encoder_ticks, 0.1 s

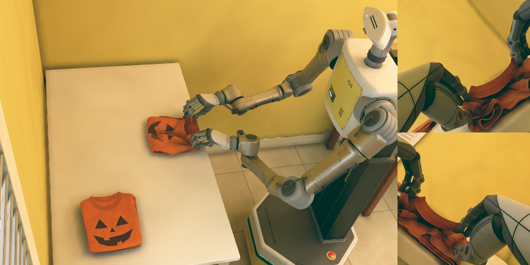R joints -1 24 -19 97 4 -1 19, 640 -247 820, 72 26 -64, 60 22 77, 24, tips 15 30 134, 25 70 135, 7 71 135, -11 71 131. L joints 38 15 -81 77 -55 -65 111, 637 -83 821, 75 -14 -64, -63 11 -77, 16, tips 16 -36 134, 24 -68 135, 6 -68 135, -11 -63 131. Torso joints 754. Base. Camera 1003 1271 2365, -18 -66 -72, -98 14 12
2041,2318,1829,3154,2089,2034,2260,24,15,30,134,25,70,135,7,71,135,-11,71,131,2476,2223,1123,2922,1420,1303,3316,16,16,-36,134,24,-68,135,6,-68,135,-11,-63,131,754,0,0,2048

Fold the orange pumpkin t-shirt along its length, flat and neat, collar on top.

2027,2356,1813,3212,2090,1973,2283,32,14,26,134,25,74,135,7,75,135,-11,75,131,2469,2238,1128,2990,1465,1303,3248,21,15,-32,134,25,-72,135,6,-71,135,-11,-69,131,754,0,0,2048
